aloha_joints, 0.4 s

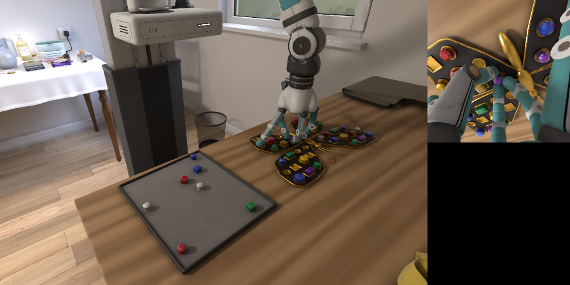R joints -18 52 102 0 26 12, 552 161 22, 0 0 -100, 99 10 0, 12, tips 0 -14 147, 110 -36 132, 8 11 147, -8 11 147, -105 -34 136. Torso joints 744. Camera 931 -385 385, -70 50 -52, 59 81 -2
[-0.314, 0.903, 1.779, 0.002, 0.456, 0.207, 0.08, 0.000, -0.014, 0.147, 0.110, -0.036, 0.132, 0.008, 0.011, 0.147, -0.008, 0.011, 0.147, -0.105, -0.034, 0.136, 0.744]

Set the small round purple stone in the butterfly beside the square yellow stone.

[-0.313, 0.903, 1.779, 0.002, 0.456, 0.206, 0.08, 0.000, -0.015, 0.147, 0.111, -0.036, 0.131, 0.009, 0.012, 0.147, -0.008, 0.012, 0.147, -0.106, -0.034, 0.136, 0.744]
